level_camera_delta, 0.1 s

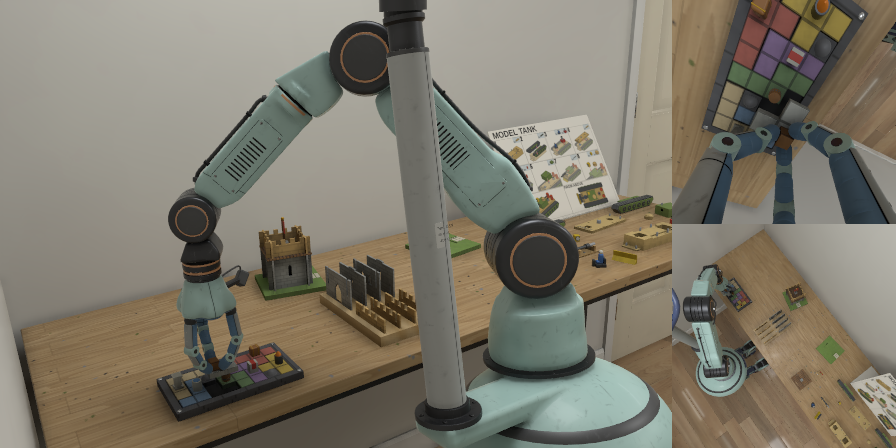R -231 532 924, 0 100 -3, 47 -3 -88, 13, tips 0 -14 147, 13 7 148, -12 7 148. Base. Camera 607, -2 31 95, 100 5 0

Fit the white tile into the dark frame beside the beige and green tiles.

R500503500500500500487t500505498i486495493m515495493 B500500500
